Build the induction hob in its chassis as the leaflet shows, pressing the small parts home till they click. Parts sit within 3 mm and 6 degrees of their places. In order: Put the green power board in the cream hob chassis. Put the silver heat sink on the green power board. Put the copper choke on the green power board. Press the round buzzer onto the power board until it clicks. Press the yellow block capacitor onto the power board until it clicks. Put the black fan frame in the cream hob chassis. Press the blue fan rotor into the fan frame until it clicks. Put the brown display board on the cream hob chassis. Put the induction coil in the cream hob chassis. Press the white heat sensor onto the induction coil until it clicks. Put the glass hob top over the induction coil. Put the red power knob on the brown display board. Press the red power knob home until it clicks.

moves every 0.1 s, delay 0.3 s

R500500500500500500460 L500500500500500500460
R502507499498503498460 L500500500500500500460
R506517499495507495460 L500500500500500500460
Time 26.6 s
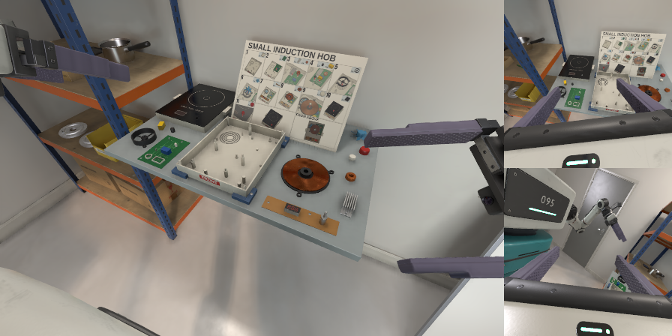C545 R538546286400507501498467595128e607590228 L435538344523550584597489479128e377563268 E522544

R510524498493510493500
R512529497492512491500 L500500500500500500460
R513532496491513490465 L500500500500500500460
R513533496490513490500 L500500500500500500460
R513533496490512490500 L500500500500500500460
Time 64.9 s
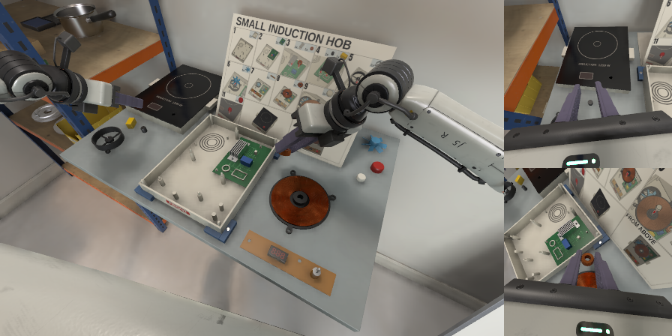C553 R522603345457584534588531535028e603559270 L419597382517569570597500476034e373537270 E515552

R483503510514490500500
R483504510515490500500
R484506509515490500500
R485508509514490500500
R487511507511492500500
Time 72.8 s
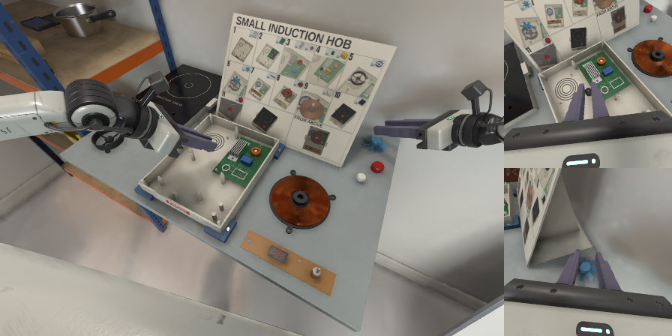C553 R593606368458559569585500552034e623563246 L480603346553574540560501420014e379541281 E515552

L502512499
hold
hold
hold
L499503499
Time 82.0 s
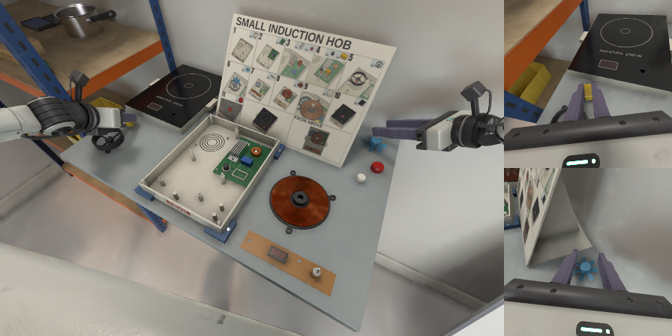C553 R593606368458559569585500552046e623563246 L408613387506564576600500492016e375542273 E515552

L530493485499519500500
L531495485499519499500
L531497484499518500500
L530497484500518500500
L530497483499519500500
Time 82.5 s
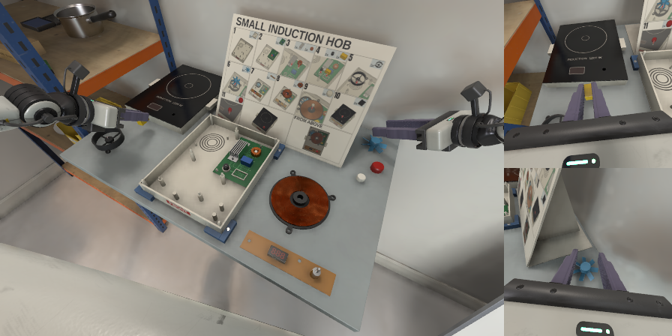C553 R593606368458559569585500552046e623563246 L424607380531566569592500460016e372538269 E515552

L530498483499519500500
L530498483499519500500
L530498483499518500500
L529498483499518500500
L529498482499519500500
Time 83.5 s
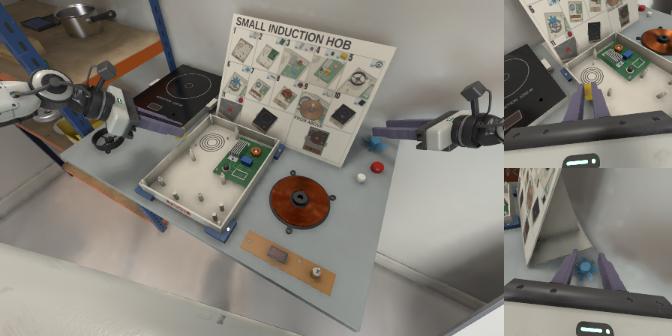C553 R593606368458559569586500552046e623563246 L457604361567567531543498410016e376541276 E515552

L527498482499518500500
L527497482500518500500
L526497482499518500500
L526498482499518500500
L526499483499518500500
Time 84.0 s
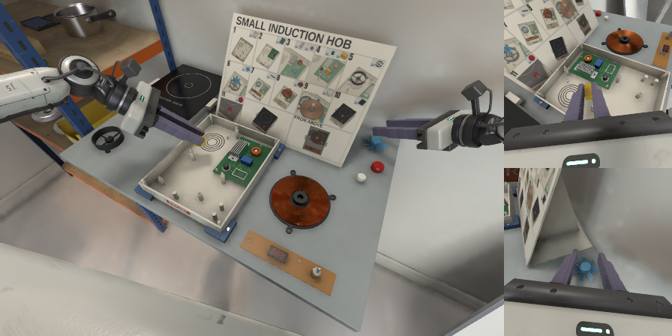C553 R593606368458559569586500552046e623563246 L472602351574568505510496401016e382543285 E515552

L525501483499518500500
L525503482499517500500
L525507482500517500500
L524514483500518500500
L519520487499514500500
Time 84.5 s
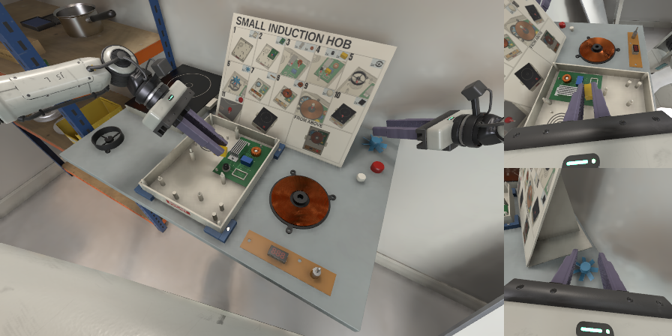C553 R593606368458559569586500552046e623563246 L487602341571567478475495403016e392547296 E515552

L511523493499507500500
L503518497500502500500
L500508499
hold
hold
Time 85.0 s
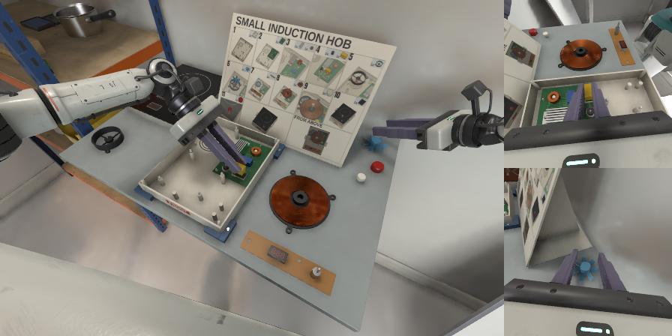C553 R593606368458559569586500552046e623563246 L497611334563567461452493412016e406553305 E515552

L501502500
L501504500
L501504500
L502502501
L503503501
L503504501501500500500
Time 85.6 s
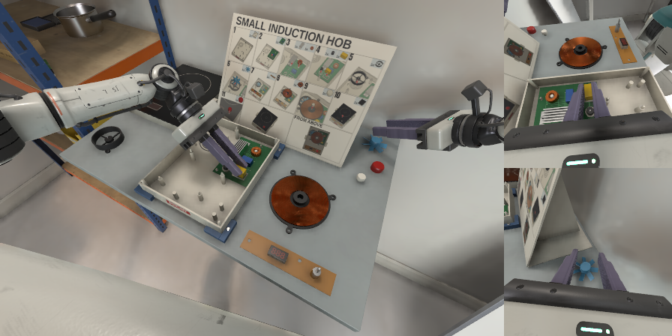C553 R593606368458559569586500552046e623563246 L497613334563567461453494412016e406554304 E515552

L501502500502500496500
L500502500504500493500
L500502500
L499503500501500499500
hold
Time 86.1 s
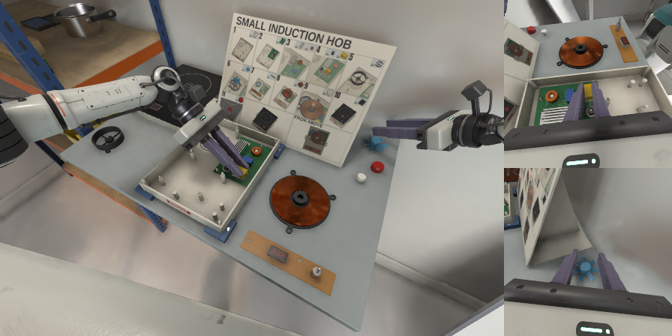C553 R593606368458559569585500552046e623563246 L498614335565566462452496412016e406555304 E515552

hold
hold
L499509500
L498515500501500501500
L497521499501500502500
L497525499501500504500
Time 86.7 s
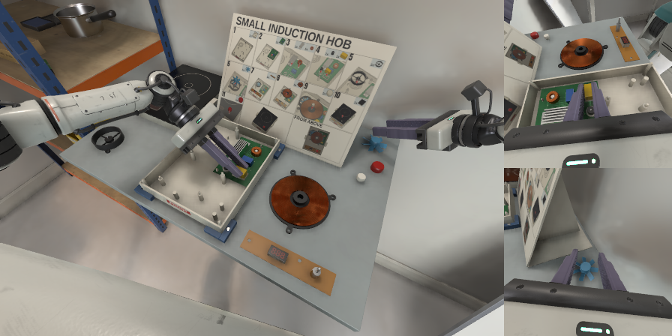C553 R593606368458559569585500552046e623563246 L497614335568564463452500412016e404556303 E515552

L497526499
L497524500
L498519500
L498511500500499503500
L499505500500499502500e498496500
L500499500500500502500
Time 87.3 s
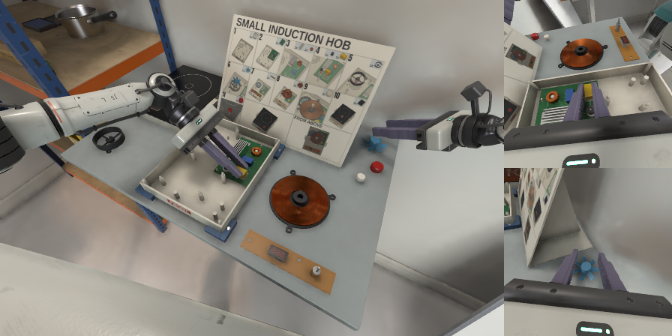C553 R593606368458559569586500552046e623563247 L497615335568563463452501412016e405557304 E515552

L500497500
hold
hold
hold
L500501500
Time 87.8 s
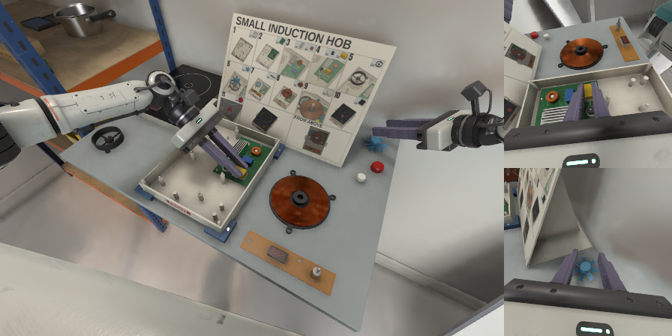C553 R593606368458559569585500552046e623563246 L497614334567564463452500412016e404555303 E515552

L500503500
L500503500
hold
hold
L500502500500500501513
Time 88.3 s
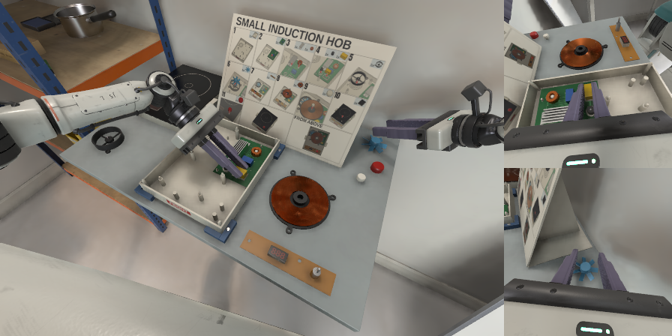C553 R593606368458559569585500552046e623563246 L497615334567564463452501412016e404555303 E515552

hold
hold
hold
hold
hold
L499487501500499500500
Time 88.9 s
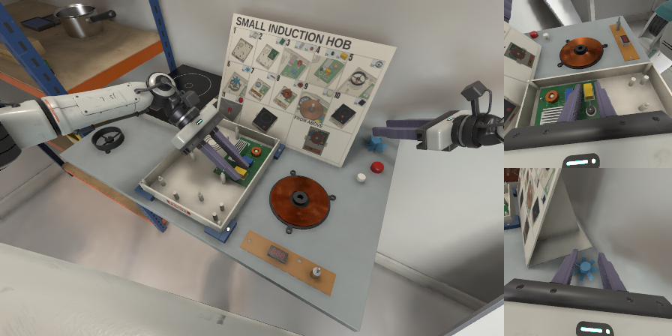C553 R593606368458559569586500552046e623563246 L497615334567564463452501412029e404556303 E515552

L495474502500497500500
L485469506500492500500
L475471510499486500500
L469479513499483500500
L467489513499482501500
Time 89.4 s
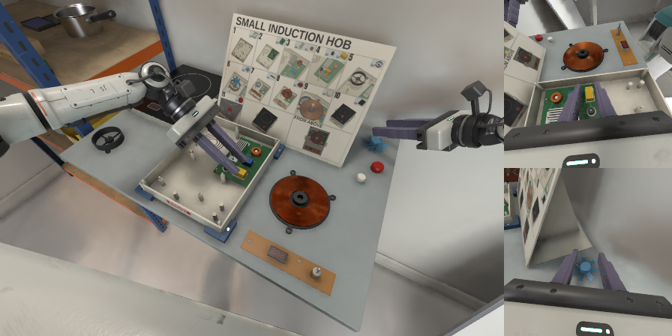C553 R593606368458559569585500552046e623563246 L495608335568565466455501411029e402553302 E515552

L467497514499482501500
L467501514500482500500
L466503514500482500500
L465503514499482501500
L465503514499481501500
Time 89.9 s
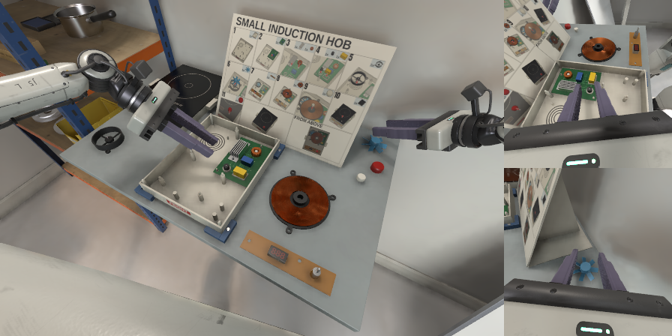C553 R593606368458559569585500552046e623563246 L478600342575565490487499401029e386546290 E515552

L465504514500481501500
L465504514500482501500
L465504514500482501500
L464504514499482501500
L464504513499482500500
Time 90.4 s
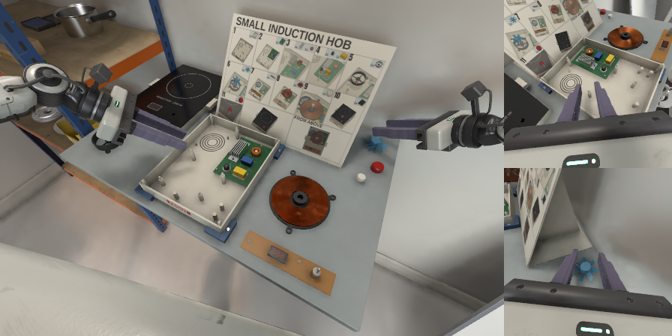C553 R593606368458559569585500552046e623563246 L458602350573566517523499403029e375541275 E515552

L464503513500481500500
L464503513500481501500
L463503514500482501500
L463504514500482501500
L463504513500481501500
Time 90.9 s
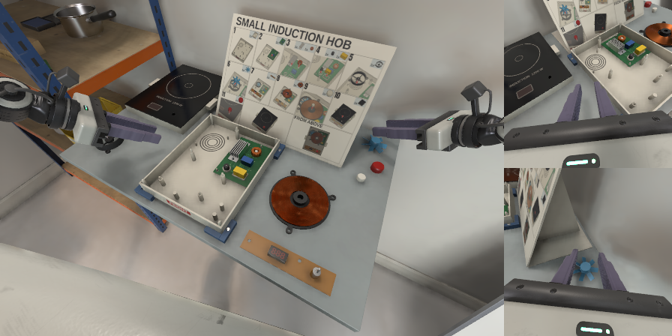C553 R593606368458559569585500552046e623563246 L438604357562567541556498417029e371535264 E515552

L462503512499481501500
L462503512499482501500
L462503513500482501500
L462504512500481501500e498499496
L462504511500481501500e499501497
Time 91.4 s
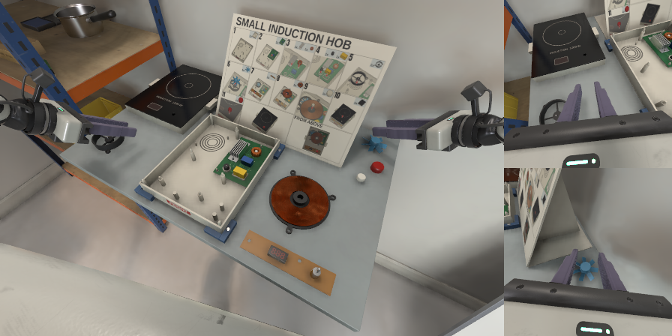C553 R593606368458559569585500552046e623563246 L417605365543568559582498442029e369531258 E515552

L467502510500484501500
L473502508499487501500
L485501505500492501500
hold
L499500500
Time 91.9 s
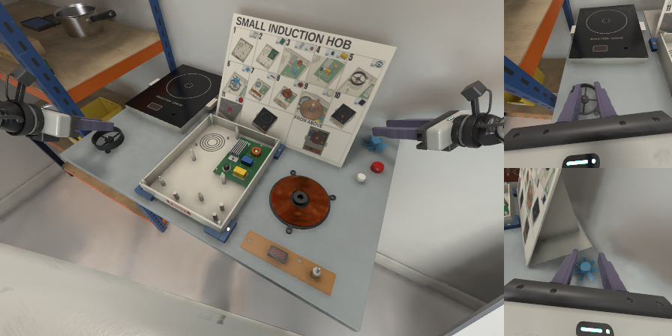C553 R593606368458559569585500552046e623563246 L397607371521569569596500471029e368531256 E515552

hold
hold
L500503500499500500540
L500505500499500500540
L501505500500500499540
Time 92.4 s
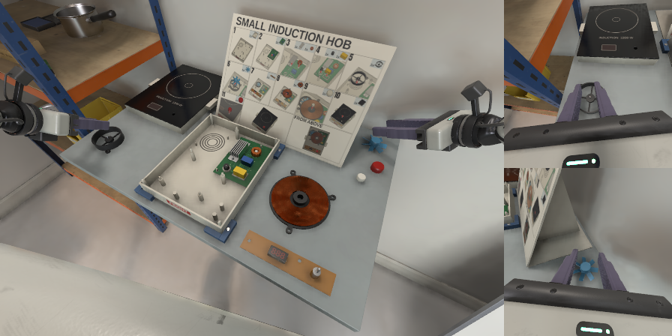C553 R593606368458559569585500552046e623563246 L395607371517569570597500476029e368531257 E515552

L501505500500500499540
L500505500500500500540
L500505500500500501540
L500506500500500500532
L500506500
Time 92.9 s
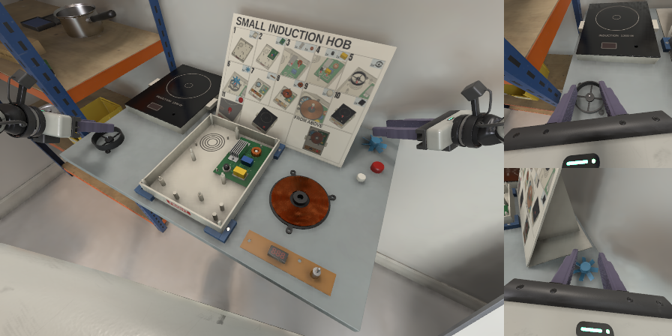C553 R593606368458559569585500552046e623563246 L395610371518570570597500476061e369531258 E515552

L499505500
L500506500
L500512500
L500517500
L500513500
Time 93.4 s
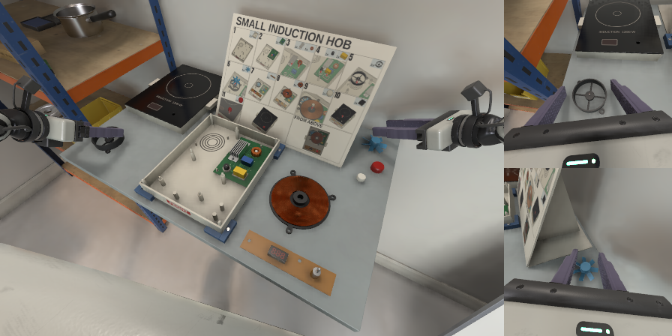C553 R593606368458559569585500552046e623563246 L395613371518570570597500476102e369532259 E515552

hold
hold
hold
L500500500500500500460
L500500500500500500460
L500500500500500500460
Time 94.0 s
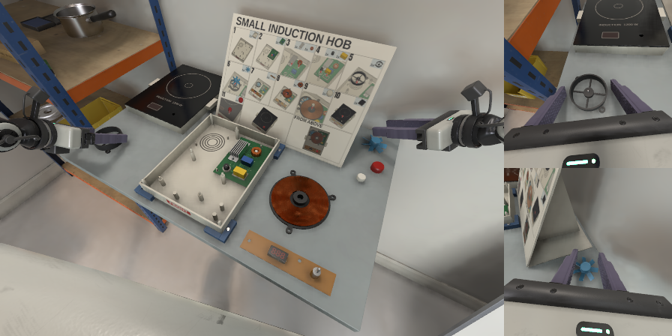C553 R593606368458559569585500552046e623563246 L395618371518570570597500476102e369534261 E515552

hold
L500500500500500500460
L500500500500500500490
L502494500500501500490
L506483500500503500490
L514477500500508500500
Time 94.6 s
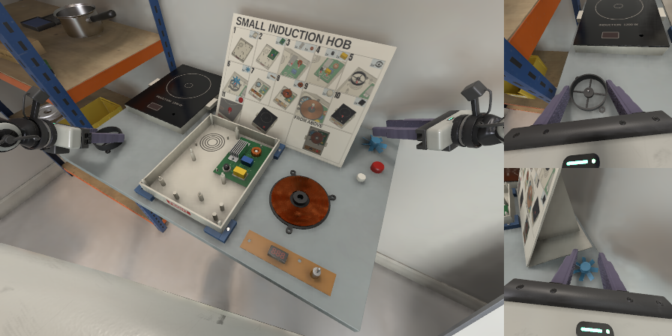C553 R593606368458559569585500552046e623563246 L395618371518569570597500476082e369534261 E515552

L525479499500514500500
L532484499500517500500
L535487500500518500500
L535490499500518500500
L534492499500518500500
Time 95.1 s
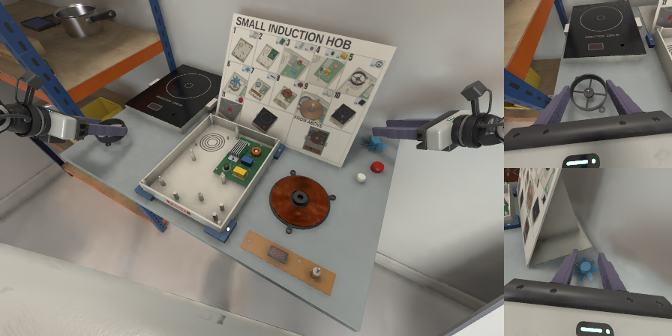C553 R593606368458559569585500552046e623563246 L403609371528570566592500461082e369532259 E515552

L533494499500518500500
L533495499500518500500
L533495498501518500500
L533495497500518500500
L532495498500518500500
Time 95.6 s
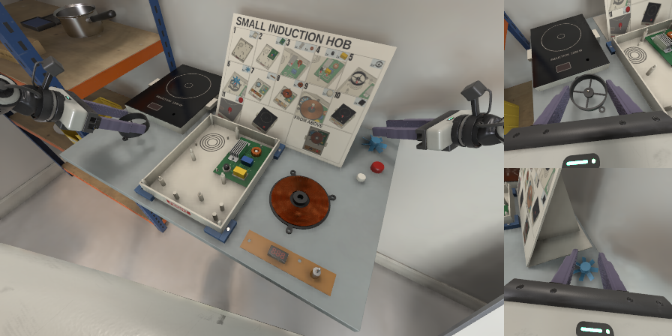C553 R593606368458559569586500552046e623563246 L422604371549570552573500432082e371536265 E515552

L532495498500518500500
L532495498500518500500e513507523
L531495498500518500500
L531495498500517500500
L531496497500517500500
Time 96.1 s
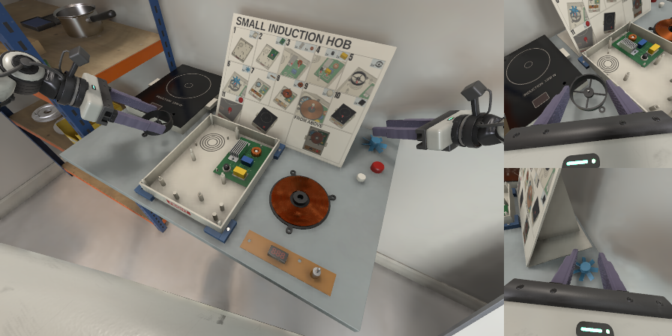C553 R593606368458559569586500552046e623563246 L440602370564570532545500411082e376541275 E515552

L531496497500518500500
L531497497500518500500
L530500497500517500500
L530505497500517500500
L529513498500517500500
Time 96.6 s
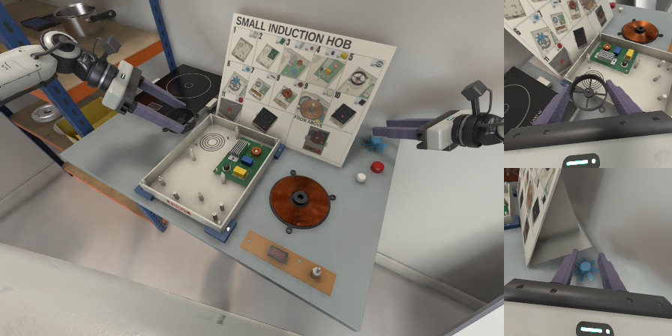C553 R593606368458559569586500552046e623563246 L458599368571570508512500401082e386545290 E515552

L526524498500516500500
L519529498500512500500
L510527499
L503519499501501501500
L500508500
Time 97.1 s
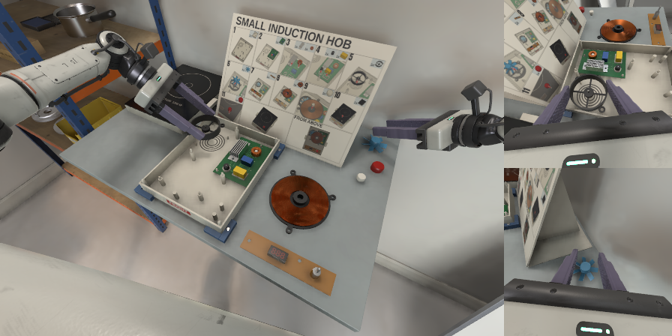C553 R593606368458559569586500552046e623563246 L473606367571569485479499402082e404550304 E515552

L499501500500500500500
hold
hold
L500504500
L501508500
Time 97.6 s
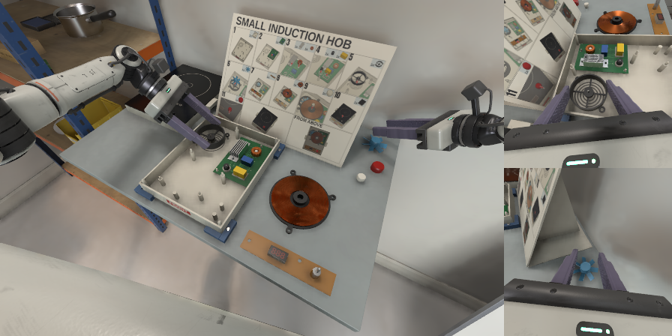C553 R593606368458559569586500552046e623563246 L475613366570570483477500403082e409554306 E515552

L501509501
L500509500
L500506500
hold
hold
